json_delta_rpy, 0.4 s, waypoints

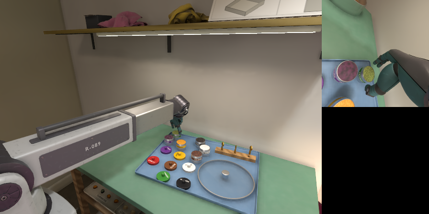R 778 -226 69, 14 -18 -97, 81 59 1, 65, tips 15 7 122, 24 87 123, 6 87 123, -8 32 79, -18 32 70. Base. Camera -137 -440 586, 88 29 -38, 31 -95 -3

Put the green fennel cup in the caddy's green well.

{"arm": {"position": {"x": 0.1, "y": 1.6, "z": 0.2}, "rotation": {"roll": -0.1, "pitch": 0.0, "yaw": 0.0}, "grip": 0.70, "thumb": {"thumb_x": 0.2, "thumb_y": -0.6, "thumb_z": 0.0}, "index": {"index_x": -0.1, "index_y": 0.0, "index_z": 0.0}, "middle": {"middle_x": 0.0, "middle_y": 0.5, "middle_z": 0.0}, "ring": {"ring_x": 0.0, "ring_y": -0.2, "ring_z": -0.8}, "little": {"little_x": 0.2, "little_y": 0.5, "little_z": 0.6}}}
